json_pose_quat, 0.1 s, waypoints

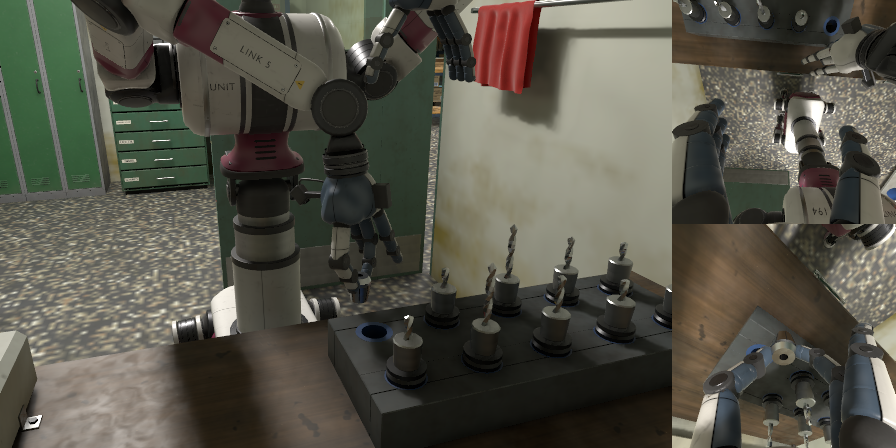R 537 51 114, 10 10 -99, -69 72 0, 21, tips 0 -20 144, 23 84 143, 0 18 146, -23 84 143. L 422 183 380, 0 0 -100, 0 -100 0, 126, tips 0 76 145, 23 -74 147, 0 -74 147, -23 -74 147. Camera 1146 -173 427, -90 28 -34, 30 95 0
{"right": {"position": [0.537, 0.051, 0.114], "rotation": [0.064, -0.372, 0.926, 0.026], "gripper": 0.021, "thumb": [0.000, -0.020, 0.144], "index": [0.023, 0.084, 0.143], "middle": [0.000, 0.018, 0.146], "ring": [-0.023, 0.084, 0.143]}, "left": {"position": [0.422, 0.183, 0.380], "rotation": [0.000, -1.000, -0.001, 0.000], "gripper": 0.126, "thumb": [0.000, 0.076, 0.145], "index": [0.023, -0.074, 0.147], "middle": [0.000, -0.074, 0.147], "ring": [-0.023, -0.074, 0.147]}}

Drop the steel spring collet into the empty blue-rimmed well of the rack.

{"right": {"position": [0.578, 0.050, 0.119], "rotation": [0.064, -0.378, 0.923, 0.025], "gripper": 0.006, "thumb": [0.000, -0.011, 0.142], "index": [0.023, 0.088, 0.139], "middle": [0.000, 0.004, 0.141], "ring": [-0.023, 0.088, 0.139]}, "left": {"position": [0.423, 0.183, 0.380]}}
